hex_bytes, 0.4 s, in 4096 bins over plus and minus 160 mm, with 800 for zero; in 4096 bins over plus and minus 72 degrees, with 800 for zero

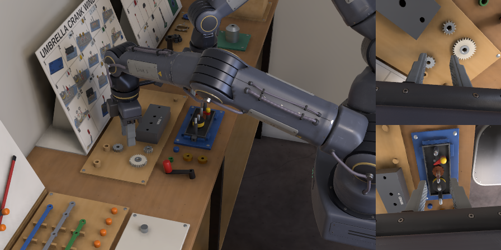R 50 909 1375, 1 100 0, 97 0 -25, 38. L -136 960 1255, 1 100 0, 35 -1 -94, 38. Base. Camera 1010, 1 59 81, 100 -1 0

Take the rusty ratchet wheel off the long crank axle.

800800800800800800A856EE7557EA8097FC95BA82800800800
